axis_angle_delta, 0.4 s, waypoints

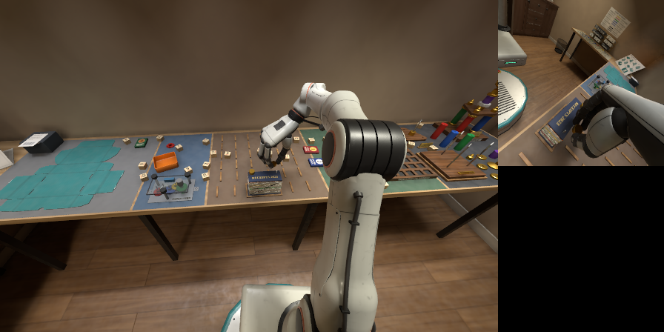R 606 73 899, 0 0 -100, -34 94 0, 15, tips 21 47 176, 34 83 178, 8 82 177, -15 61 79, -31 60 72. Base. Camera 24 159 1433, 72 2 -69, 3 -100 0

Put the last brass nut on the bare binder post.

position: -1.4 -1.0 -0.4; gripper: 0.0; thumb: 0.1 1.1 -0.3; index: -0.1 -0.6 -0.2; middle: 0.0 -0.4 -0.2; ring: 0.0 0.0 0.0; little: 0.1 0.0 0.0
